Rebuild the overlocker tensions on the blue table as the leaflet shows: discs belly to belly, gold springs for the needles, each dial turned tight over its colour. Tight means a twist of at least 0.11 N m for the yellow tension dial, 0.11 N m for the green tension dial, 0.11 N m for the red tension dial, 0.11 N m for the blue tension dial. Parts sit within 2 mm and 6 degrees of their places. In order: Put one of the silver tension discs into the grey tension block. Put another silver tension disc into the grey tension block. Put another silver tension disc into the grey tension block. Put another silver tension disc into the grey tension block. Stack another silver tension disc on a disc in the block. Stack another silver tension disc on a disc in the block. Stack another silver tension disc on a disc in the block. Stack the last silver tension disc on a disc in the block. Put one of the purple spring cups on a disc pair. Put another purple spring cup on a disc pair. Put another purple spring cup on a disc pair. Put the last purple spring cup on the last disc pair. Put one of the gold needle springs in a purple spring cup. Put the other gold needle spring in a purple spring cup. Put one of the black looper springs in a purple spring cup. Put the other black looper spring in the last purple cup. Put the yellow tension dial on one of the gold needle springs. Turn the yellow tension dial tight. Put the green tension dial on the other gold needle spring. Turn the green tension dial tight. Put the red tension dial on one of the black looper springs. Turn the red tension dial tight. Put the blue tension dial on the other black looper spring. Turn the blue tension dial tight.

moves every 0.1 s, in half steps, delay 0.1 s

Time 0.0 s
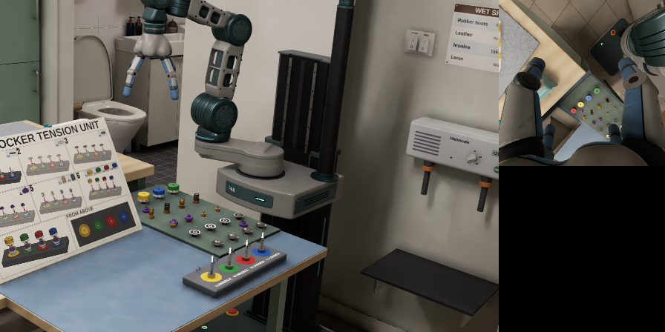C518 R437602750500600500578500437160t500407658i593500658m500593658r407500658e491559792

hold
E505500
E520501
E541502
E566504
E590505
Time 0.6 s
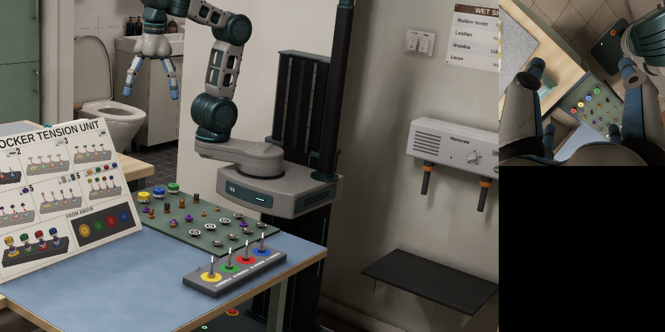C518 R437602750500600500578500437160t500407658i593500658m500593658r407500658e491559792

E612506
E632507
E650508
E663508
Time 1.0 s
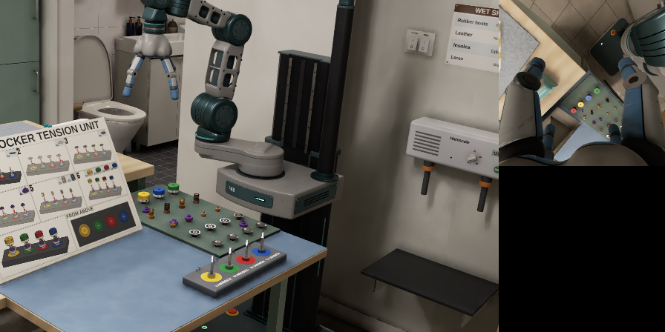C518 R437602750500600500578500437160t500407658i593500658m500593658r407500658e491559792

E673509
E678509
E679509
E676509
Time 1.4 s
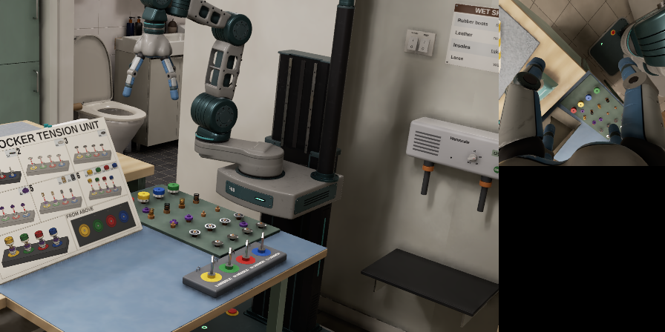C518 R437602750500600500578500437160t500407658i593500658m500593658r407500658e491559792

E668509
E656508
E641507
E622506
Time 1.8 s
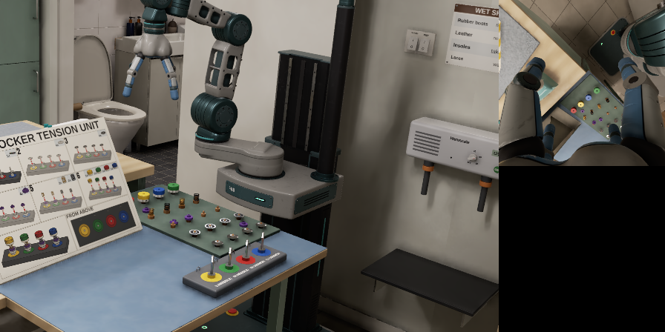C518 R437602750500600500578500437160t500407658i593500658m500593658r407500658e491559792

E600505
E576504
E550503
hold
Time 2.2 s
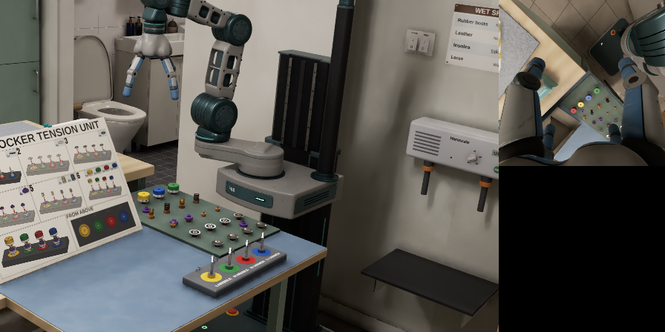C518 R437602750500600500578500437160t500407658i593500658m500593658r407500658e491559792

hold
hold
hold
hold
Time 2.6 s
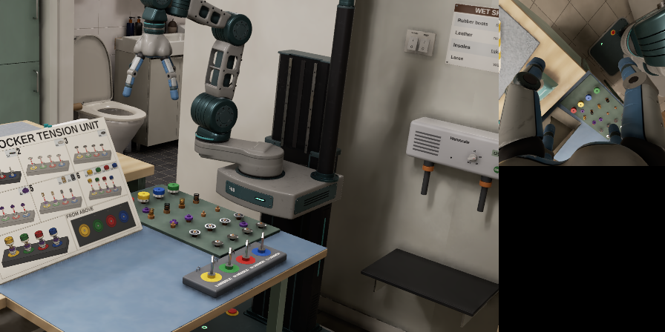C518 R437602750500600500578500437160t500407658i593500658m500593658r407500658e491559792

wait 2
E497500
E485499
E466498
E442497
E418496
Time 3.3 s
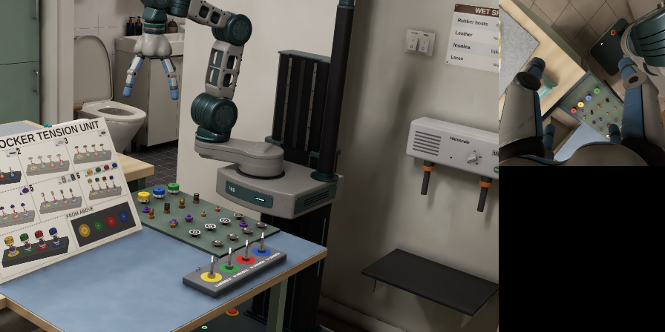C518 R437602750500600500578500437160t500407658i593500658m500593658r407500658e491559792

E395495
E375494
E357493
E342493
